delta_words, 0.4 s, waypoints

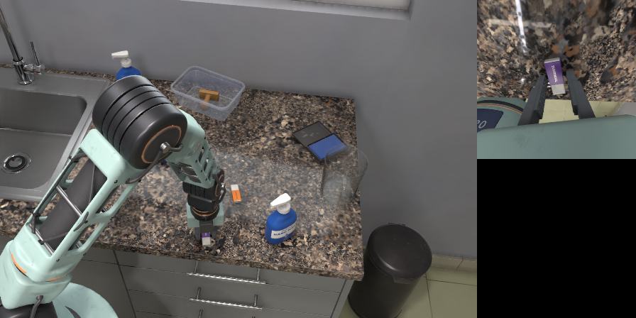R -59 1050 667, 0 100 0, 99 0 12, 30. Camera 1049, 2 75 67, 100 -2 0

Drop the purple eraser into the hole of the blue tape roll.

R down 1 away 1 tipaway 0 close 18
